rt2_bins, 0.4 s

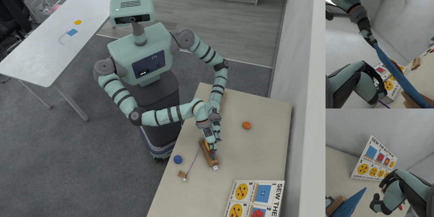R 603 64 221, 17 -3 -98, 97 -17 17, 10, tips 15 23 90, 15 56 91, 5 36 63. L 569 132 115, 68 -36 -64, -61 19 -77, 0, tips 15 -31 90, 16 -42 92, 5 -37 53. Base. Camera 878 -208 1149, -52 15 -84, 45 89 -12

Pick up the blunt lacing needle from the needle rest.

0 128 128 128 128 128 128 220 128 128 128 128 128 128 128 128 128 126 120 128 128 128 128 255 128 128 128 128 128 128 128 128 128 128 128 128
